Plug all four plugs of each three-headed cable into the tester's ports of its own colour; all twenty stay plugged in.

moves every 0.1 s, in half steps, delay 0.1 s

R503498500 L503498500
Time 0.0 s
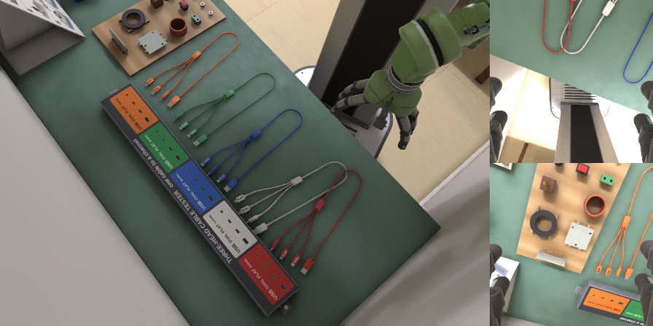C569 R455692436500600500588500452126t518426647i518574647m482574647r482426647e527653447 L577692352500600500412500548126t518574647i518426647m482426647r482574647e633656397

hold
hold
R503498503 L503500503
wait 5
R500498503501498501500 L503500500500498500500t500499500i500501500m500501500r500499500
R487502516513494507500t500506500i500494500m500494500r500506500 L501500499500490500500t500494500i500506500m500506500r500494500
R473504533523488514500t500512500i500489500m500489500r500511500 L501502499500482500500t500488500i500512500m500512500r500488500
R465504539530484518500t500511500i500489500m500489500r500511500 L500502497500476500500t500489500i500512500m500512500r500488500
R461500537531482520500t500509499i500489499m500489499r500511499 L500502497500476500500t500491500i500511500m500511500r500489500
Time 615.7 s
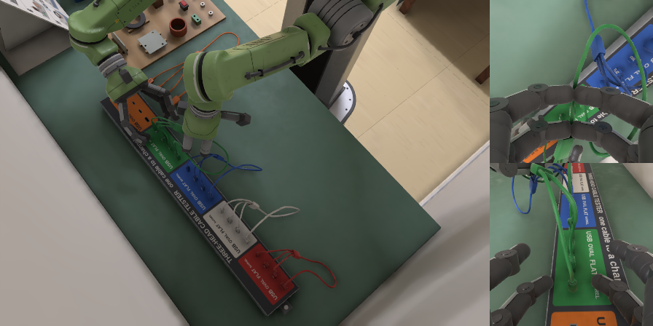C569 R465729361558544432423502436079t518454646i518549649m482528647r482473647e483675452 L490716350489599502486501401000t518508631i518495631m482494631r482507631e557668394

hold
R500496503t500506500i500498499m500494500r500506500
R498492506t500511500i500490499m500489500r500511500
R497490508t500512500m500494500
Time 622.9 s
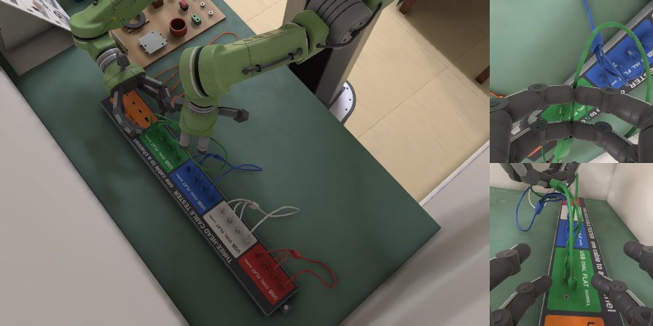C569 R463725364560522423424486437087t518454647i518558647m482527647r482472647e481678455 L488713350489599502486500401000t518508631i518495631m482494631r482507631e556666394

hold
R502498501
R500498500
hold
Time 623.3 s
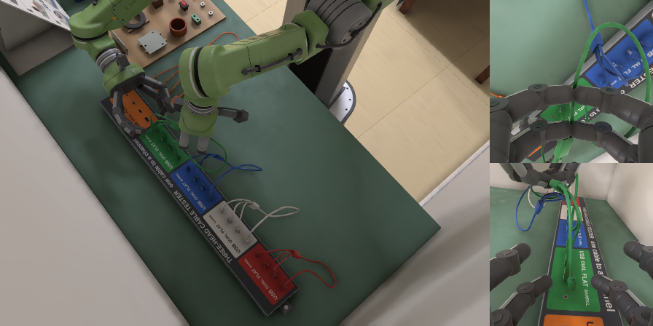C569 R462725363560522423424486437087t518454647i518558647m482527647r482472647e481677455 L488713350489599502486501401000t518508631i518495631m482494631r482507631e556666394

hold
hold
Rm500490502r500510502
hold
Rm500489501r500511501
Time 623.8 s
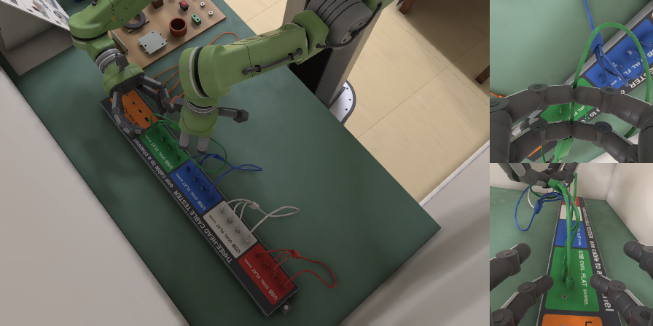C569 R462725363560522423424486437087t518454647i518558647m482522648r482478649e480677455 L488713350489599502486501401000t518508631i518495631m482494631r482507631e556666394

Rm500486498r500514498
hold
hold
Rm500496499r500505499
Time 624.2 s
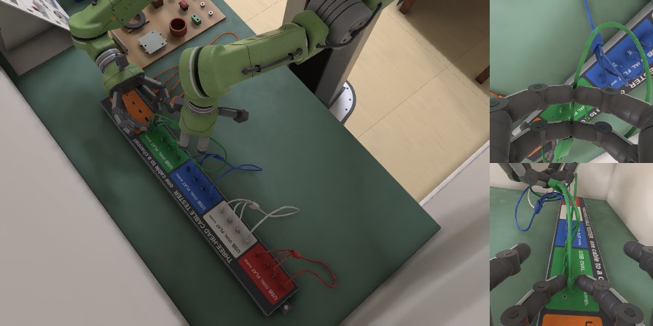C569 R462725363560522423424486437087t518454647i518558647m482511647r482489648e480677455 L488713350489599502486501401000t518508631i518495631m482494631r482507631e556666394

Rm500493498r500507498
Rm500491497r500510497
Rm500488496r500512496
Rm500486495r500514494
Rm500484494r500516493
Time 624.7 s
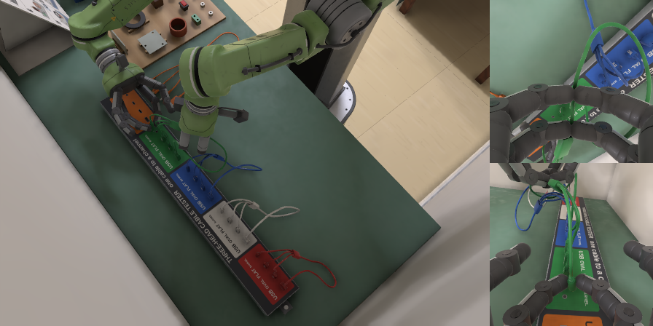C569 R462725363560522423424486437087t518454647i518558647m482510648r482490648e480677455 L488713350489599502486501401000t518508631i518495631m482494631r482507631e556666394

Rt500510500i500492500m500483492r500517492
Rt500526500i500479501m500482491
Rt500524501i500481501
Rt500522500i500484502m500482491r500518491
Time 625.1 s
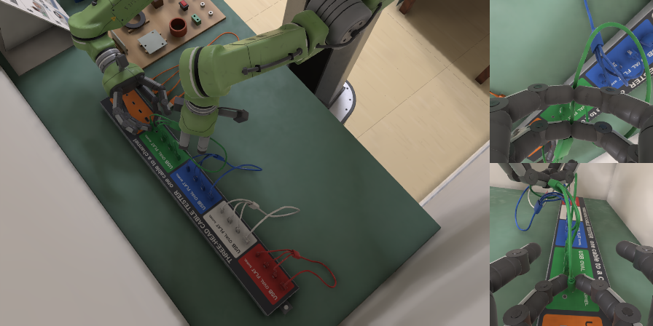C569 R462725363560522423424486437052t518475647i518542647m482509647r482490648e480677455 L488713350489599502486501401000t518508631i518495631m482494631r482507631e556666394

Rt500514499i500486501
Ri500486501m500481491r500519491
Ri500485500
Ri500485499r500519491
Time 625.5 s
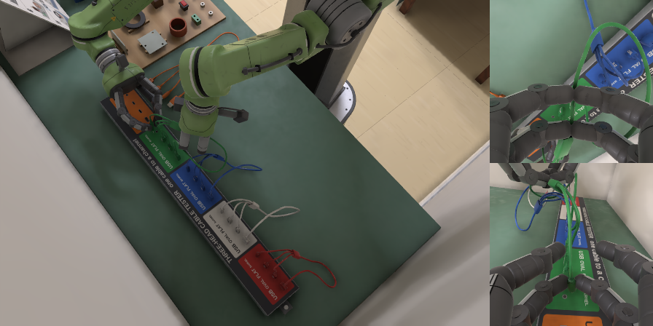C569 R462725363560522423424486437022t518488647i518527649m482509647r482490647e480677455 L488713350489599502486501401000t518508631i518495631m482494631r482507631e556666394

hold
hold
hold
Rt500505500i500492499m500498499r500502499
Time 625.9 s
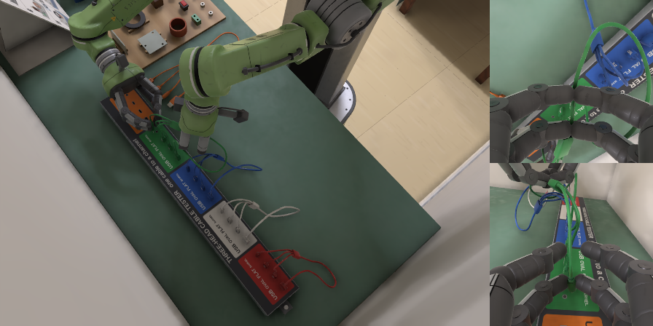C569 R462725363560522423424486437012t518489646i518516648m482509647r482490647e480677455 L488713350489599502486501401000t518508631i518495631m482494631r482507631e556666394

hold
Rt500505500i500493499
Rt500504500i500494499m500497499r500503499
Ri500494500m500497499
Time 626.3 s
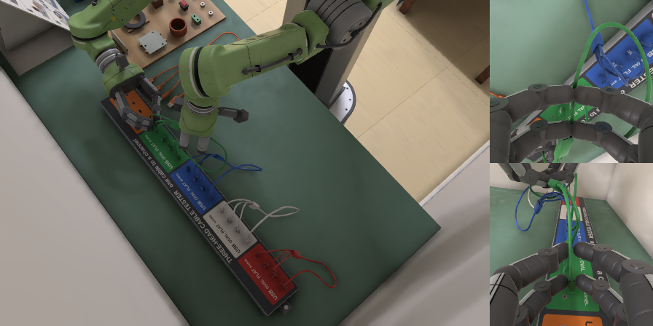C569 R462725363560522423424486437000t518494647i518509647m482511648r482489648e480677455 L488713350489599502486501401000t518508631i518495631m482494631r482507631e556666394

Rt500503498i500494497m500491496r500509496
Rt500514492i500479488m500475487r500525487
Rt500509495i500486492m500483492r500518492
Rt500502499i500497499m500493498r500507498
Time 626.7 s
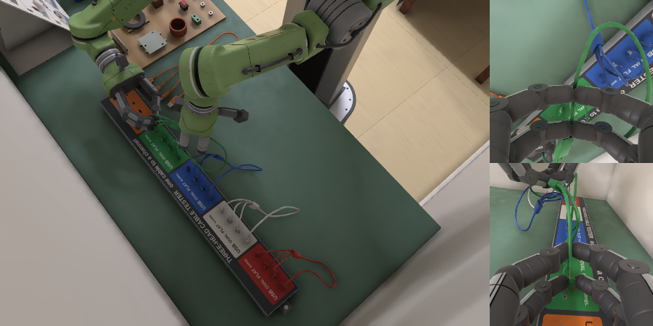C569 R462725363560522423424486437000t518495646i518506646m482509647r482490647e480677455 L488713350489599502486501401000t518508631i518495631m482494631r482507631e556666394

Rt500514492i500480489m500476487r500524487
Rt500526482i500464473m500460471r500541471
Rt500533475i500456461m500452459r500548459
Ri500457463m500453461r500547461
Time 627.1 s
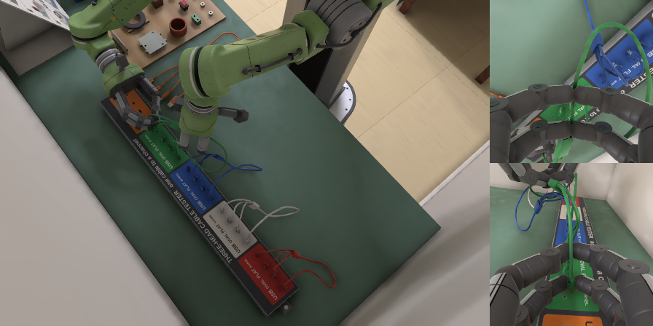C569 R462725363560522423424486437000t518497645i518506645m482508646r482492646e480677455 L488713350489599502486501401000t518508631i518495631m482494631r482507631e556666394

Rt500531477
hold
Rt500524484i500463472m500459470r500541470
Rt500490501i500500498m500502499r500498499
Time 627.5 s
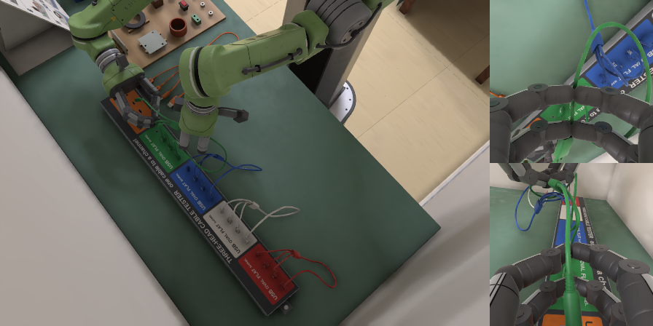C569 R462725363560522423424486437000t518497645i518506645m482503643r482497644e480677455 L488713350489599502486500401000t518508631i518495631m482494631r482507631e556666394

Rt500479502i500511501m500513503r500487503
Rm500513503r500488502
Ri500514502m500511503
Ri500513501m500505501
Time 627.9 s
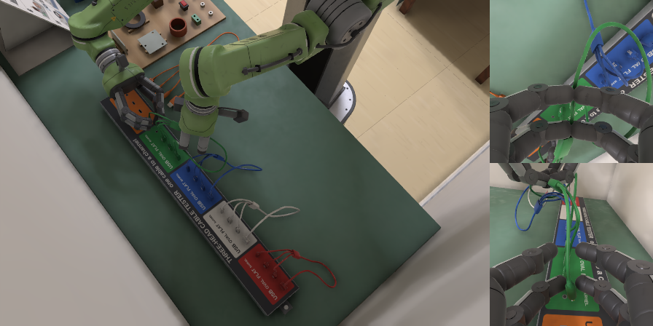C569 R462725363560522423424486437023t518477647i518515646m482514646r482485646e480677455 L488713350489599502486501401000t518508631i518495631m482494631r482507631e556666394

Ri500509501
hold
hold
hold
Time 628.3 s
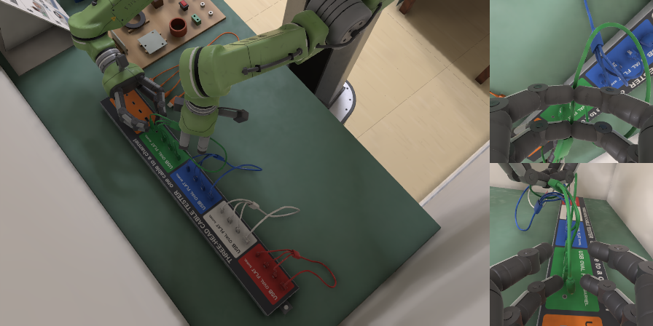C569 R462725363560522423424486437032t518476647i518524647m482516647r482484646e480677455 L488713350489599502486501401000t518508631i518495631m482494631r482507631e556666394

hold
hold
hold
hold
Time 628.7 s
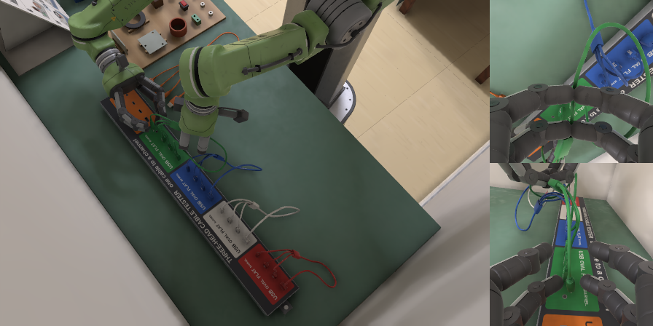C569 R462725363560522423424486437032t518476647i518524647m482516646r482484646e480677455 L488713350489599502486501401000t518508631i518495631m482494631r482507631e556666394

R502498504
R500498507
hold
hold
R503498502
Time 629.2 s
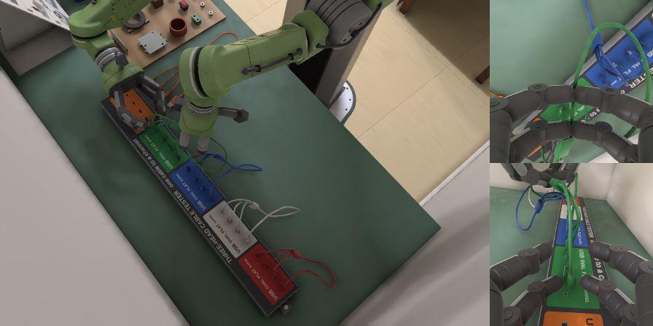C569 R462725364560522423424486437032t518476647i518524647m482516646r482484646e480678455 L488713350489599502486501401000t518508631i518495631m482494631r482507631e556666394

hold
hold
Rm500492500r500508500
hold
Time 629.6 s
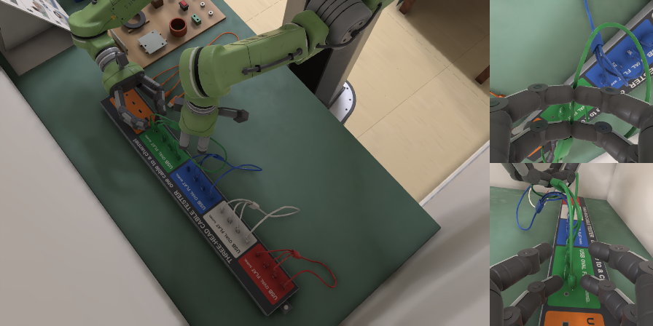C569 R462725364560522423424486437032t518476647i518524647m482515647r482485646e481678455 L488713350489599502486501401000t518508631i518495631m482494631r482507631e556666394

hold
Rm500496500r500504500
Rm500494499r500506499
Rm500491498r500509498
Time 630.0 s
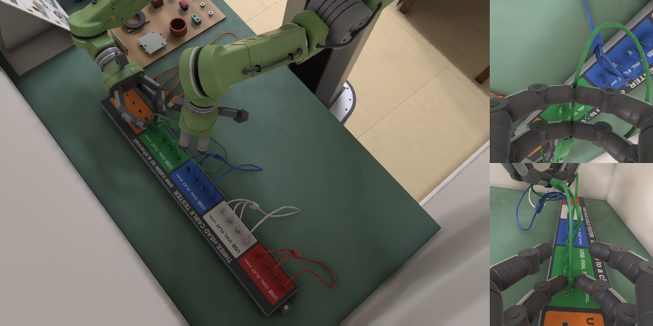C569 R462725364560522423424486437032t518476647i518524647m482511648r482489648e481678455 L488713350489599502486501401000t518508631i518495631m482494631r482507631e556666394

Rm500489496r500511497
Rm500487495r500513496
Rm500486493r500515494
Rr500515493
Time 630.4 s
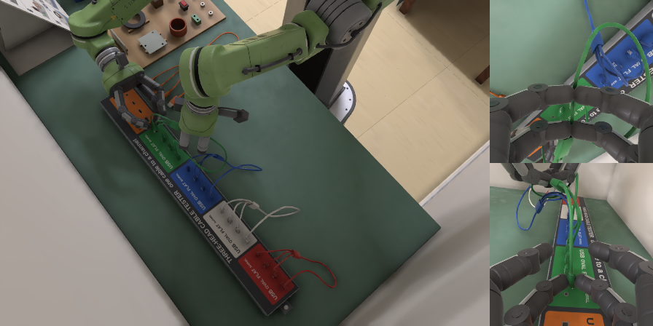C569 R462725364560522423424486437032t518476647i518524647m482510648r482491648e481678455 L488713350489599502486501401000t518508631i518495631m482494631r482507631e556666394

hold
hold
Rm500505500r500494501
Rm500508500r500490501
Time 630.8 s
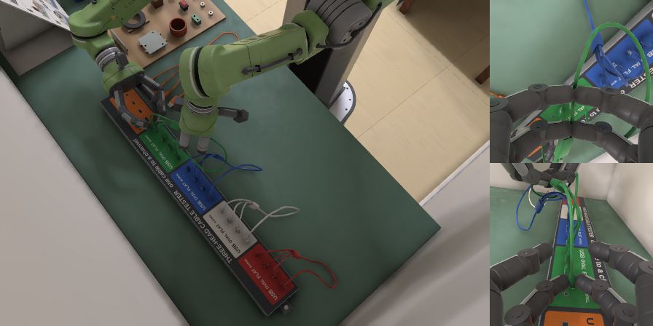C569 R462725364560522423424486437032t518476647i518524647m482511648r482491648e481678455 L488713350489599502486501401000t518508631i518495631m482494631r482507631e556666394

Rm500510500r500488501
Rm500505500r500493500
Rm500499500r500501499
Rr500504498
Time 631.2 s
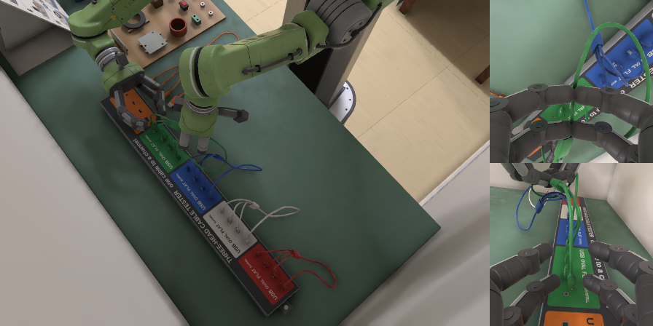C569 R462725364560522423424486437032t518476647i518524647m482518647r482481648e481678455 L488713350489599502486501401000t518508631i518495631m482494631r482507631e556666394

Rm500497499
Rm500498499
hold
Rr500501500
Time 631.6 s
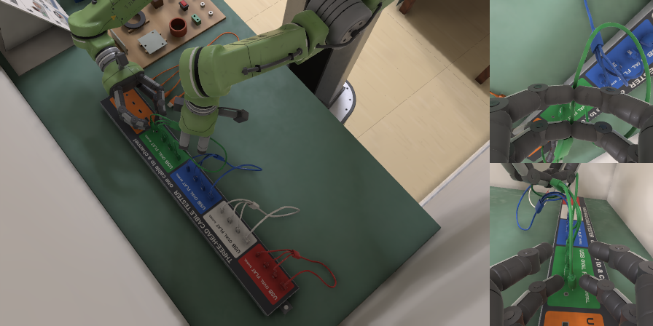C569 R462725364560522423424486437032t518476647i518524647m482515647r482485647e481678455 L488713350489599502486501401000t518508631i518495631m482494631r482507631e556666394

hold
hold
R503498500
R504498498
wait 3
Rm500493500r500507500
hold
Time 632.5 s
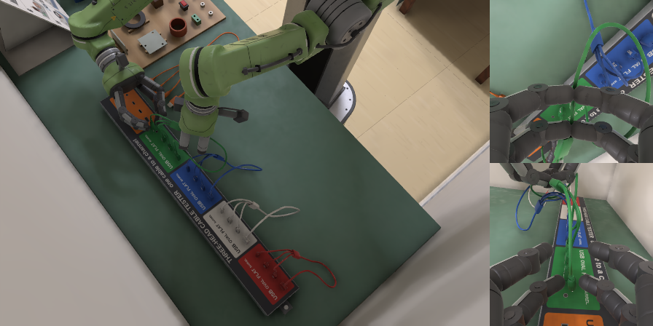C569 R462725364560522423424486437032t518476647i518524647m482515647r482485647e481678455 L488713350489599502486501401000t518508631i518495631m482494631r482507631e556666394

hold
Rm500495499r500505499
Rm500492498r500508497
Rm500490497r500510496
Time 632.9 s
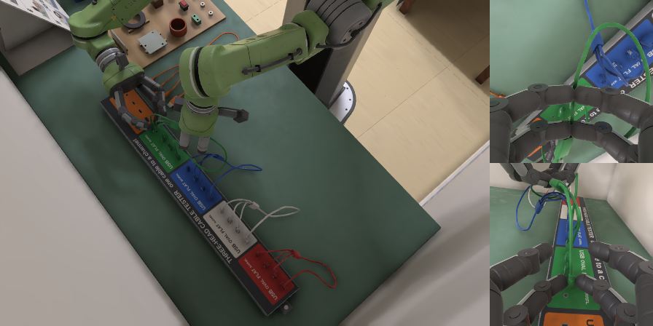C569 R462725364560522423424486437032t518476647i518524647m482511648r482489648e481678455 L488713350489599502486501401000t518508631i518495631m482494631r482507631e556666394

Rm500487496r500512495
Rm500486494r500514493
Rm500484493r500516492
hold
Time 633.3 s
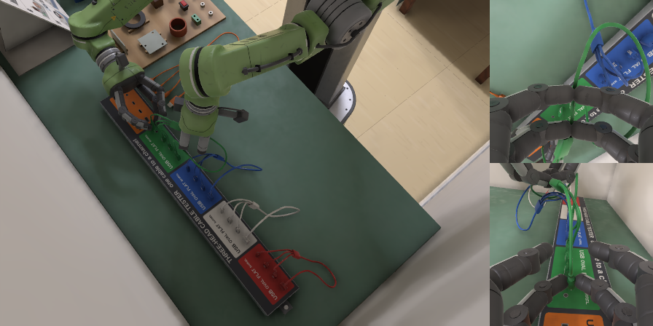C569 R462725364560522423424486437032t518476647i518524647m482510648r482490647e481678455 L488713350489599502486501401000t518508631i518495631m482494631r482507631e556666394

hold
R506498499512500504500
R508498496525500506500
R510496493532500511500
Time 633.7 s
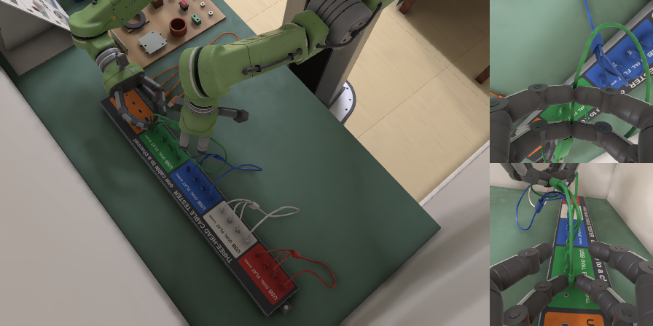C569 R463725364559527424424488436032t518476647i518524647m482510648r482490647e482677455 L488713350489599502486501401000t518508631i518495631m482494631r482507631e556666394

R510498493532500511500
R509498491532500511500
R508500493529500508500
R504500495518500506500
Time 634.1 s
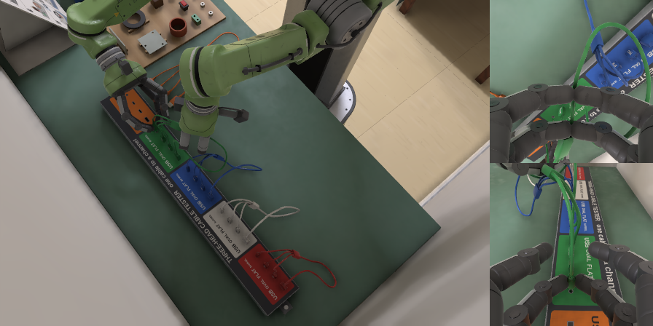C569 R464726362556548433424497435032t518476647i518524647m482510648r482490647e485674454 L489713350489599502486501401000t518508631i518495631m482494631r482507631e556666394

hold
hold
R502496501500500500500 L502498501
hold
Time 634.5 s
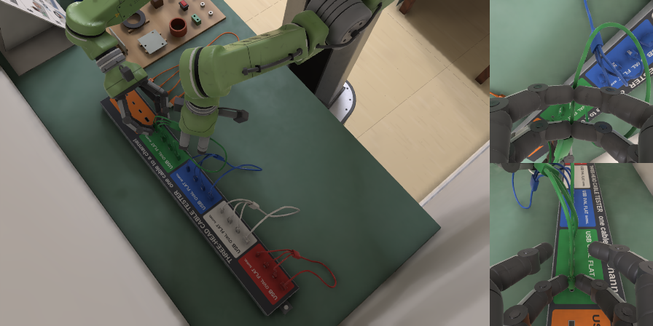C569 R464726362556552435424500435032t518476647i518524647m482510648r482490647e485674453 L488713350489599502486501401000t518508631i518495631m482494631r482507631e556666394

hold
hold
R502500501
hold
R503500502
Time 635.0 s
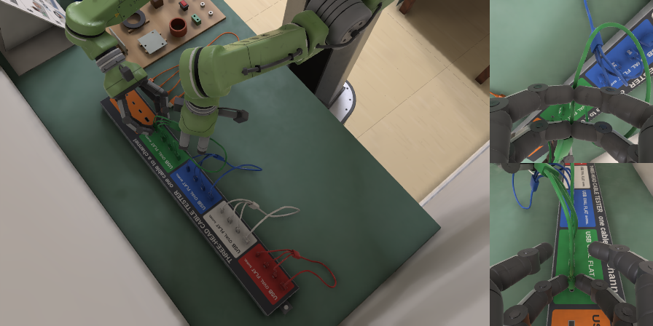C569 R464726362556552435424500435032t518476647i518524647m482510648r482490647e485674453 L488713350489599502486501401000t518508631i518495631m482494631r482507631e556666394

R503502502
hold
R503502500
R503504500
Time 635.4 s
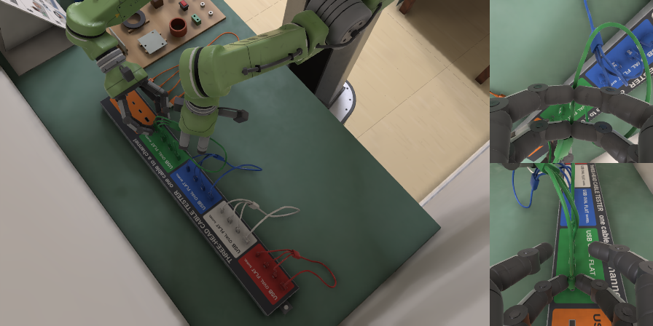C569 R464727362556552435424500435032t518476647i518524647m482510648r482490647e485674453 L488713350489599502486501401000t518508631i518495631m482494631r482507631e556666394

R502504501
R502504501
hold
hold
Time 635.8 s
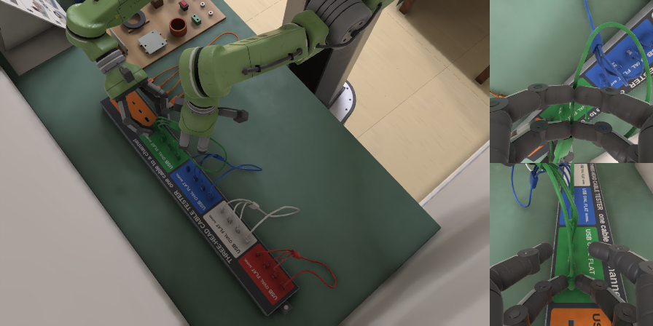C569 R464727362556552435424500435032t518476647i518524647m482510648r482490647e484674453 L488713350489599502486500401000t518508631i518495631m482494631r482507631e556666394

R503500502
hold
hold
Rt500509500i500491500m500498498r500503499
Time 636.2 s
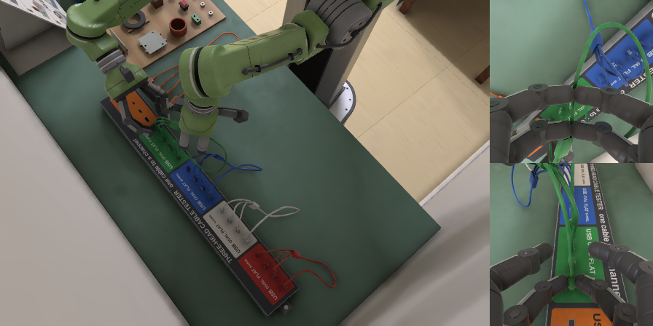C569 R464727362556552435424500435032t518476647i518524647m482510648r482490647e484674453 L488713350489599502486501401000t518508631i518495631m482494631r482507631e556666394

Rt500513500i500488500m500496497r500505499
Ri500488500m500494496r500507499
Rm500491495r500509498
Rm500489495r500511497
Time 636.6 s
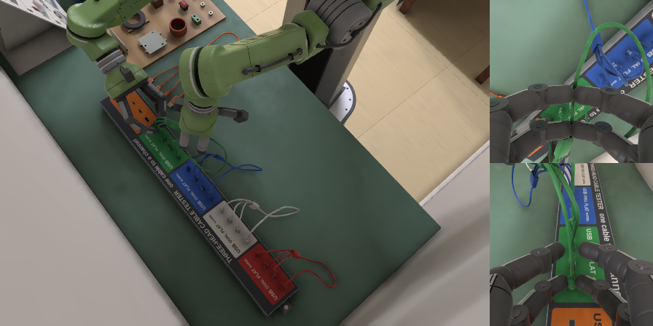C569 R464728362556552435424500435008t518488647i518512647m482510646r482489648e484674453 L488713350489599502486500401000t518508631i518495631m482494631r482507631e556666394

Rm500487495r500513495
Rm500486496r500515493
hold
hold
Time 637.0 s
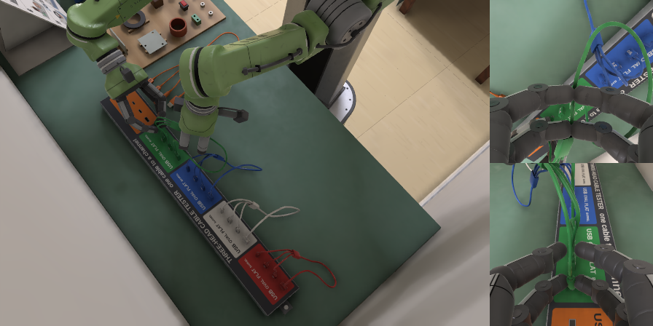C569 R464728362556552435424500435007t518489647i518511647m482510647r482490648e484674453 L488713350489599502486501401000t518508631i518495631m482494631r482507631e556666394

Rt500505500i500495500m500500499r500504499
R503500500m500500499
Rt500505500i500495500
Rt500503498i500495497m500492497r500510496
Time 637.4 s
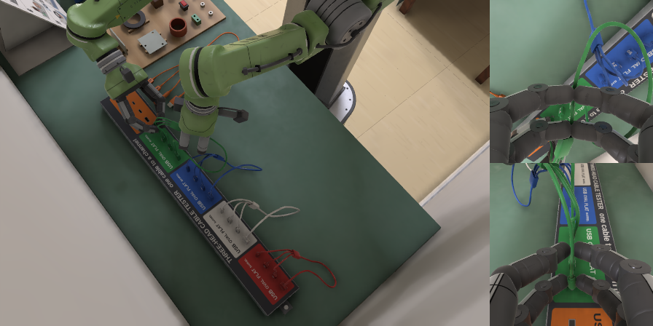C569 R464728362556552435424500435000t518493647i518507647m482512647r482490648e484674453 L488713350489599502486500401000t518508631i518495631m482494631r482507631e556666394

Rt500513492i500480488m500476488r500525486
Rt500524484i500465475m500460475r500541472
R503498500t500519488i500472482m500467480r500534478
Rt500512494i500482490m500476488r500526487
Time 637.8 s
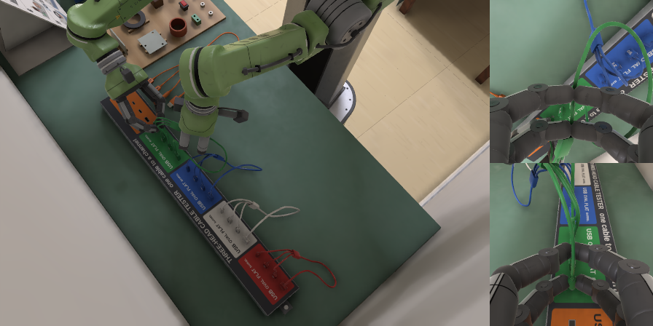C569 R464728362556552435424500435000t518495645i518505645m482509646r482491647e484674453 L488713350489599502486501401000t518508631i518495631m482494631r482507631e556666394

Rt500504498i500492496m500486494r500516493
Rt500498500i500501500m500494498r500508497
Rt500498500
hold
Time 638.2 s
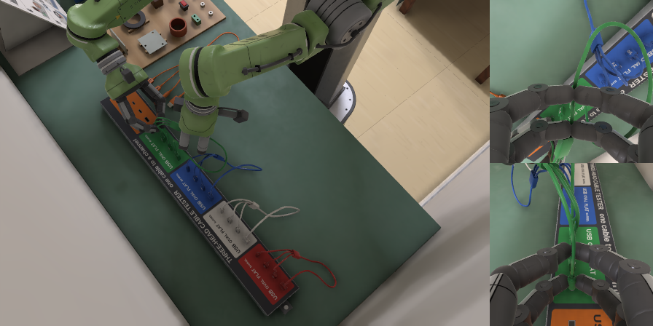C569 R464728362556552435424500435000t518492645i518507645m482511647r482490648e484674453 L488713350489599502486501401000t518508631i518495631m482494631r482507631e556666394

Rt500504497i500493496m500486494r500515493
Rt500518489i500475484m500468481r500534479
Rt500529480i500461468m500454464r500547462
Rt500525483i500466473m500457468r500544466
Rt500518488i500474482m500465477r500537475
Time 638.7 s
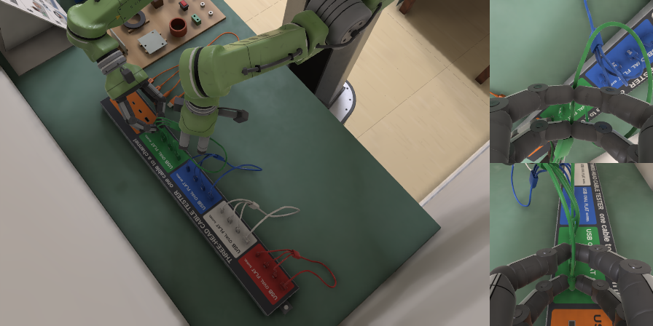C569 R464728362556552435424500435000t518495643i518504643m482509646r482491647e484674453 L488713350489599502486501401000t518508631i518495631m482494631r482507631e556666394

Rt500511493i500482489m500473485r500529483
R503502502t500504497i500492496m500482492r500521490
R503506502t500497501i500502501m500491497r500511496
R503510502t500496501i500505502m500494498r500508497
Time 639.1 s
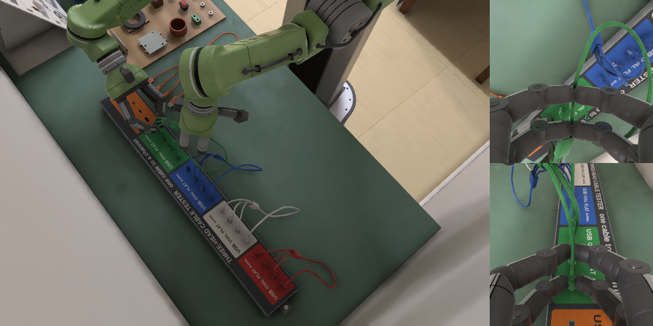C569 R464728362556552435424500435000t518493643i518505643m482510647r482491647e484674453 L488713350489599502486501401000t518508631i518495631m482494631r482507631e556666394

R504512501t500496501
R506512502t500502498i500497498m500487494r500515493
R506514502t500517490i500476484m500468481r500533479
R505514504t500529481i500461469m500454465r500547463
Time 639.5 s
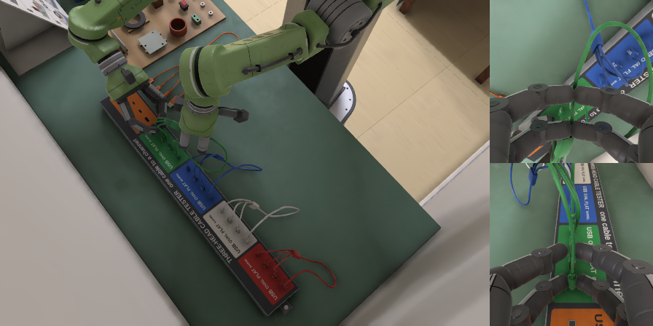C569 R465729362555552435424499435000t518491643i518506644m482510647r482491647e484675453 L488713350489599502486500401000t518508631i518495631m482494631r482507631e556666394

R505514504t500527482m500454463r500547461
Rt500520488i500472480m500460473r500541471
Rt500513492i500480487m500468481r500533479
R503508502t500506496i500488494m500476488r500525487
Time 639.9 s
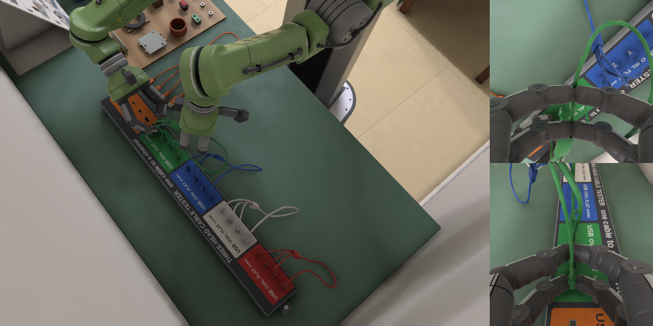C569 R465730362555552435424499435000t518495642i518504642m482510646r482492647e484675452 L488713350489599502486500401000t518508631i518495631m482494631r482507631e556666394

Rt500499500i500498500m500485494r500516493
Rt500494502i500506503m500494498r500507497
Ri500507503r500508497
Ri500505502m500493498
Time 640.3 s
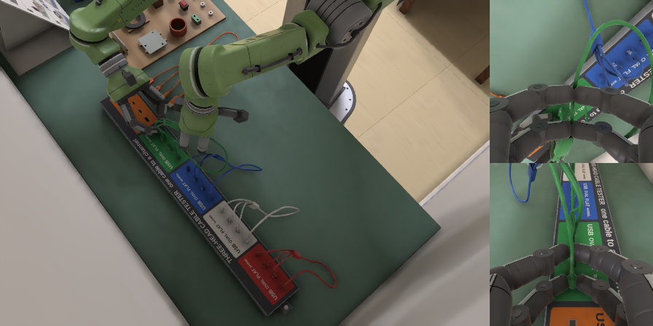C569 R465731362555552435424499435000t518490643i518507644m482511647r482491647e484675452 L488713350489599502486500401000t518508631i518495631m482494631r482507631e556666394

Rt500500501i500501501
Rt500502500i500498500
Rt500511497i500485494m500480491r500520491
Rt500524487i500468479m500463476r500538475
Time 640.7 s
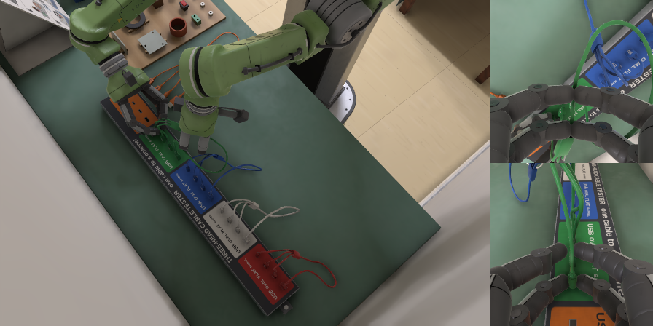C569 R465731362556552435424499435000t518491644i518507644m482511647r482491647e484675452 L488713350489599502486500401000t518508631i518495631m482494631r482507631e556666394

Rt500532479i500458465m500451460r500549459
Rt500529480i500462467
Rt500527480
Rt500522483i500467473m500456467r500544466
R502500501t500516489i500474482m500463476r500537475
R500498500t500509493i500482488m500470483r500530482
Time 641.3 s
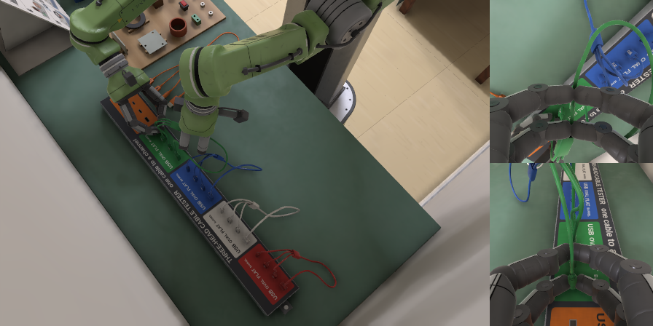C569 R465731362556552435424500435000t518495642i518504643m482510646r482492647e484675452 L488713350489599502486500401000t518508631i518495631m482494631r482507631e556666394

Rt500503497i500492495m500479490r500521489
Rt500497501i500502501m500489496r500512496
Rt500494502i500507503m500493498r500508497
R503500500r500508497
